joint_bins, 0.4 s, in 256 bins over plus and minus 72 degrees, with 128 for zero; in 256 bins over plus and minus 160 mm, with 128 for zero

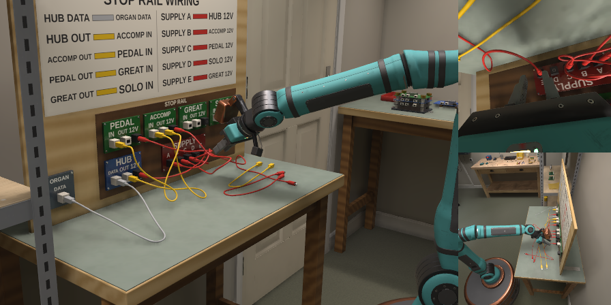R joints 10 -7 116 -43 33 58, 691 -199 955, 59 -48 -65, 63 78 0, 31. Base. Camera 577 1347 1374, 6 -96 -27, -100 -6 1

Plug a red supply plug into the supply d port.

121 126 129 118 155 158 71 128 128 128
